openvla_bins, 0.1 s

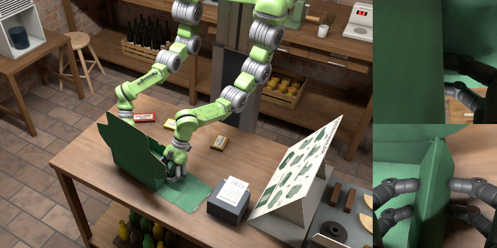R -256 123 1417, -5 100 8, -84 -9 54, 31, tips 19 -24 131, 18 23 130, -18 23 130, -18 -34 131. L -71 215 1343, -29 89 35, 76 43 -48, 0, tips 18 9 129, 18 -5 129, -18 -7 129, -18 8 130. Base. Camera 1071, -1 -74 -67

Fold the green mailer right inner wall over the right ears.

128 129 130 134 127 140 53 128 127 128 128 127 128 128 127 128 128 128 128 128 128 128 128 128 128 0 128 128 128 128 128 128 128 128 128 128 128 128 128 128 128
